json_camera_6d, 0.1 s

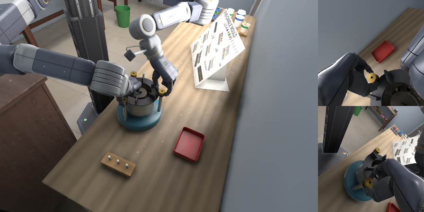R -124 -21 625, -9 62 78, 21 -75 63, 10, tips 14 30 124, 16 64 125, 7 45 63, -10 43 56, -22 42 51. L 12 -56 670, -11 64 77, -84 -46 27, 11, tips 16 -28 124, 15 -63 125, 7 -45 63, -10 -43 56, -22 -42 51. Base. Camera 649, 10 -63 -77
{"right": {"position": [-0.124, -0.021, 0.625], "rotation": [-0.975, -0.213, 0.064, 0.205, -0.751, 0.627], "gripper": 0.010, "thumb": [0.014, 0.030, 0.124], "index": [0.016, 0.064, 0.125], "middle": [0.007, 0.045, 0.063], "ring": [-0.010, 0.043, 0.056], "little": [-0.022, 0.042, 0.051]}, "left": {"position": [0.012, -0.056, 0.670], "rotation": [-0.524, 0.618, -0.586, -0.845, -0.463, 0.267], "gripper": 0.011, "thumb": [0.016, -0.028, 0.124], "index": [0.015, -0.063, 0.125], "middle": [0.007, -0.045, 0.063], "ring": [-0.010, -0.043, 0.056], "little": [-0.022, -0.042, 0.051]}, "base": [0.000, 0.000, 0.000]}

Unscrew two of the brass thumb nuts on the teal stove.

{"right": {"position": [-0.126, -0.020, 0.626], "rotation": [-0.994, -0.099, -0.048, 0.046, -0.773, 0.633], "gripper": 0.000, "thumb": [0.017, 0.050, 0.118], "index": [0.019, 0.045, 0.118], "middle": [0.007, 0.044, 0.063], "ring": [-0.010, 0.043, 0.056], "little": [-0.021, 0.041, 0.051]}, "left": {"position": [0.011, -0.056, 0.670], "rotation": [-0.381, 0.696, -0.608, -0.920, -0.354, 0.172], "gripper": 0.000, "thumb": [0.020, -0.047, 0.118], "index": [0.018, -0.044, 0.119], "middle": [0.007, -0.044, 0.063], "ring": [-0.010, -0.042, 0.056], "little": [-0.021, -0.041, 0.052]}, "base": [0.000, 0.000, 0.000]}
